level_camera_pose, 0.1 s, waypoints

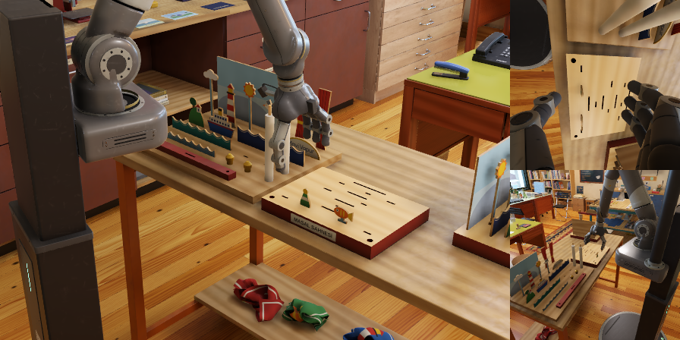R 112 736 1623, 15 97 17, 67 -22 71, 114, tips 0 -73 177, 30 65 178, 0 64 178, -30 64 178. Base. Camera 917, 0 44 90, 100 0 0
R528684656515597517567478571114t500500500i500500500m500500500r500500500 B500500500

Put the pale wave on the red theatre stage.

R519673667514597517567478571089t500511499i500484500m500484500r500484500 B501500500
